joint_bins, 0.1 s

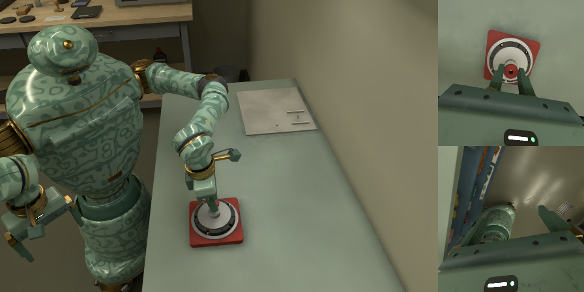R joints 128 62 -90 122 -115 126 -162, 434 -269 130, 0 0 -100, 0 -100 0, 110. L joints 115 11 -87 70 131 -125 150, 618 64 99, 11 12 -99, 74 -67 1, 29. Torso joints 184. Base. Camera 992 -273 748, -53 52 -67, 73 68 -4

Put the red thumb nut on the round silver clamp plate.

128 128 128 128 128 128 128 255 127 128 128 128 126 129 127 41 128 128 128 128
